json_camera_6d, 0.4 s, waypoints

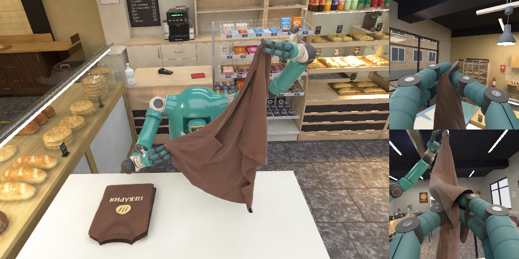R -99 81 1075, 84 -36 -40, -14 57 -81, 0, tips 0 -7 146, 12 5 147, -12 3 147. L 225 -270 833, -82 4 -57, -53 -44 72, 0, tips 0 2 145, 12 -10 150, -12 -13 143. Base. Camera 1910, -5 -84 -54
{"right": {"position": [-0.099, 0.081, 1.075], "rotation": [-0.518, -0.741, -0.426, -0.140, 0.565, -0.813], "gripper": 0.000, "thumb": [0.000, -0.007, 0.146], "index": [0.012, 0.005, 0.147], "middle": [-0.012, 0.003, 0.147]}, "left": {"position": [0.225, -0.270, 0.833], "rotation": [0.222, -0.896, -0.386, -0.530, -0.443, 0.724], "gripper": 0.000, "thumb": [0.000, 0.002, 0.145], "index": [0.012, -0.010, 0.150], "middle": [-0.012, -0.013, 0.143]}, "base": [0.000, 0.000, 0.000]}

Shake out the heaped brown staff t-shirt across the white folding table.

{"right": {"position": [-0.151, 0.039, 1.037], "rotation": [-0.417, -0.800, -0.431, -0.316, 0.572, -0.757], "gripper": 0.000, "thumb": [0.000, 0.022, 0.128], "index": [0.012, -0.019, 0.134], "middle": [-0.012, -0.020, 0.134]}, "left": {"position": [0.234, -0.235, 0.844], "rotation": [0.152, -0.896, -0.417, -0.601, -0.419, 0.681], "gripper": 0.000, "thumb": [0.000, -0.024, 0.128], "index": [0.012, 0.021, 0.133], "middle": [-0.012, -0.005, 0.140]}, "base": [0.000, 0.000, 0.000]}
